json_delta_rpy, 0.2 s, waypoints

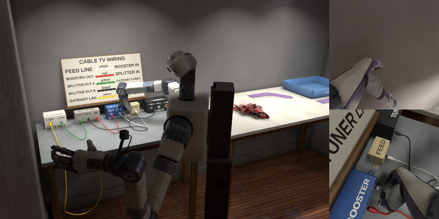R 566 -620 45, 58 -7 -82, -75 -43 -50, 12, tips 18 28 107, 17 66 108, 7 44 74, -10 41 64, -22 39 59. L 371 502 385, 75 -66 1, -66 -75 -9, 96, tips 15 12 123, 21 -106 124, 4 -106 125, -13 -107 122, -28 -104 102. Base. Camera -66 1326 849, 15 -92 -36, -99 -16 0

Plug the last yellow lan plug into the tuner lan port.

{"right": {"position": {"x": -19.2, "y": 11.4, "z": 27.0}, "rotation": {"roll": 0.0, "pitch": -0.1, "yaw": 0.0}, "grip": 0.13, "thumb": {"thumb_x": 0.0, "thumb_y": -0.5, "thumb_z": 0.2}, "index": {"index_x": -0.5, "index_y": 0.4, "index_z": -0.6}, "middle": {"middle_x": 0.0, "middle_y": 0.1, "middle_z": 0.2}, "ring": {"ring_x": 0.0, "ring_y": 0.0, "ring_z": 2.0}, "little": {"little_x": 0.3, "little_y": 0.0, "little_z": 0.1}}, "left": {"position": {"x": -0.5, "y": 0.1, "z": 0.1}}, "base": {"forward": 0.1, "left": 0.0, "turn_left": 0.0}}
